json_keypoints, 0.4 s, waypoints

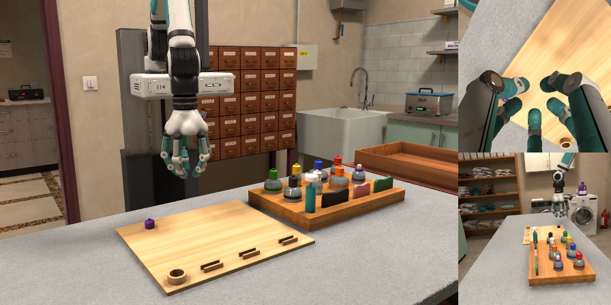R 525 -91 136, 0 1 -100, 99 -16 0, 33, tips 0 -24 146, 23 -7 147, 14 20 146, -14 20 147, -23 -8 146. Base. Camera 1358 -375 382, -88 42 -23, 43 90 -1
{"arm": {"points": [524.9, -92.0, 256.0, 498.7, -87.2, 136.1, 550.6, -95.6, 135.9], "thumb": [0.0, -24.0, 146.5], "index": [23.1, -7.4, 146.8], "middle": [14.0, 19.5, 146.3], "ring": [-14.4, 20.1, 146.7], "little": [-23.3, -7.8, 146.5]}, "base": [0.0, 0.0, 0.000]}

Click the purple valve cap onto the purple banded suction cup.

{"arm": {"points": [529.2, -181.8, 227.9, 503.6, -178.0, 107.8, 555.6, -186.5, 108.0], "thumb": [0.0, -24.5, 146.5], "index": [23.0, -7.2, 146.8], "middle": [13.8, 19.5, 146.4], "ring": [-14.3, 20.1, 146.7], "little": [-23.2, -7.8, 146.5]}, "base": [-0.6, 0.1, 0.000]}
